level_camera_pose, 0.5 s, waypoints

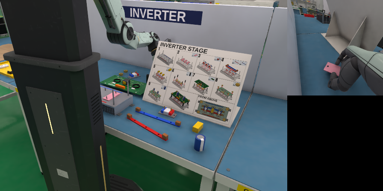R 167 494 1153, 41 91 4, 12 -1 -99, 18, tips 23 29 129, 23 81 131, 8 52 80, -13 49 71. Base. Camera 517, 0 46 89, 100 0 0
R542624538541591504512499401018t500500500i500500500m500500500r500500500 B500500500

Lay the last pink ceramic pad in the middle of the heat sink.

R519610543538591516540500408003t499505498i501494498m500501496r500502497
